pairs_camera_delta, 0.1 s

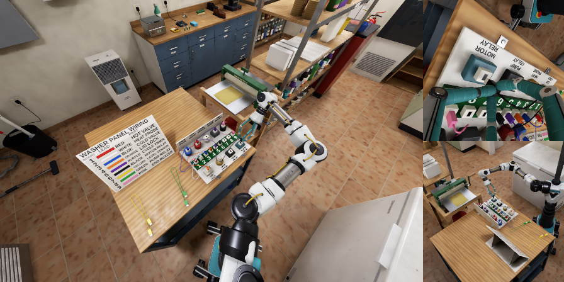R 210 -16 985, -42 76 49, -63 14 -77, 5, tips 0 -2 197, 11 4 199, -12 3 199. Base. Head -71 56. Camera 903, 0 -56 -83

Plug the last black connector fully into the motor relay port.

position x=+0 y=+2 z=+3 rotation rx=-0.6 ry=-1.1 rz=+0.1 grip=+1 thumb thumb_x=+0 thumb_y=+10 thumb_z=-4 index index_x=-20 index_y=-10 index_z=-8 middle middle_x=+21 middle_y=-8 middle_z=-8 | base forward=+0 left=+0 turn_left=+0.0
